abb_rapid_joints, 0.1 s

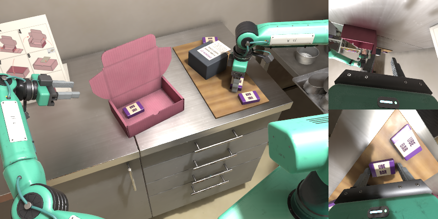R joints 129 59 -123 112 -71 85 11, 520 -329 28, 0 0 -100, -58 82 0, 81. L joints 94 32 -77 43 -39 91 -76, 768 215 134, -7 -86 -50, 100 -8 0, 48. Torso joints 444. Base. Camera 48 333 786, 54 -36 -76, -60 -80 -4
T_ROB_R: MoveAbsJ [129.1,58.9,-122.6,111.8,-71.4,84.9,11.3], vmax, fine, tool0;
T_ROB_R: g_MoveTo 81.3;
T_ROB_L: MoveAbsJ [94.1,31.5,-77.2,42.7,-39.3,91.3,-76.1], vmax, fine, tool0;
T_ROB_L: g_MoveTo 47.8;
Set_torso [443.6];
Set_base [0.0,0.0,0.0];

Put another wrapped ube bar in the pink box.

T_ROB_R: MoveAbsJ [129.0,58.9,-122.8,112.0,-71.7,84.4,11.3], vmax, fine, tool0;
T_ROB_L: MoveAbsJ [94.1,31.5,-77.2,42.8,-39.2,91.3,-76.1], vmax, fine, tool0;
